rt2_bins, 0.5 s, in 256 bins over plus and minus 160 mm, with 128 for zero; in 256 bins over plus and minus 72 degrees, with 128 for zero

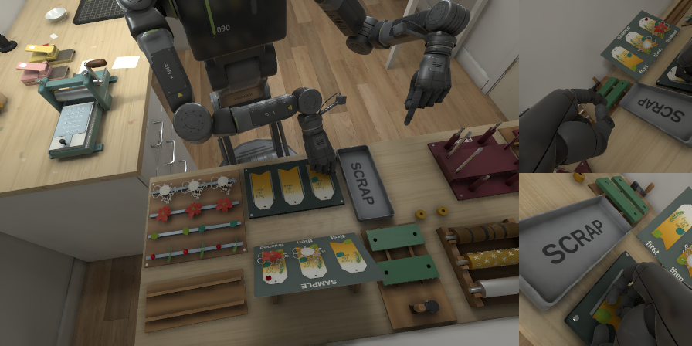R 392 144 5, -1 1 -100, 100 9 0, 16, tips 17 25 106, 17 69 108, 6 43 74, -10 41 66, -22 39 59. L 391 384 162, 23 -16 -96, -80 54 -28, 0, tips 33 -78 94, 29 -110 122, 6 -40 64, -10 -38 59, -22 -38 55. Base. Camera 786 -104 747, -50 6 -86, 28 96 -9

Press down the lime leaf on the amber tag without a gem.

0 113 125 131 127 134 128 213 128 128 128 128 128 128 128 128 128 128 128 128 128 128 128 128 128 128 128 128 128 255 128 128 128 128 128 128 128 128 128 128 128 128 128 128 128 128 128 128
